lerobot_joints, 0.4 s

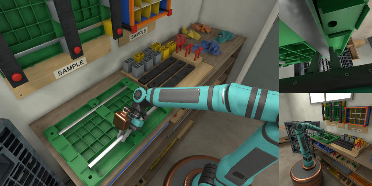R joints -15 -10 129 52 65 -107, 473 272 55, -8 72 -69, -99 -11 0, 20. Camera 88 510 788, 53 -48 -70, -67 -74 1
{"j1.pos": -14.6, "j2.pos": -10.2, "j3.pos": 128.8, "j4.pos": 52.1, "j5.pos": 65.1, "j6.pos": -106.7, "grip.pos": 18}

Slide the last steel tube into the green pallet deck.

{"j1.pos": -14.5, "j2.pos": -10.2, "j3.pos": 129.1, "j4.pos": 51.8, "j5.pos": 64.5, "j6.pos": -107.1, "grip.pos": 9}
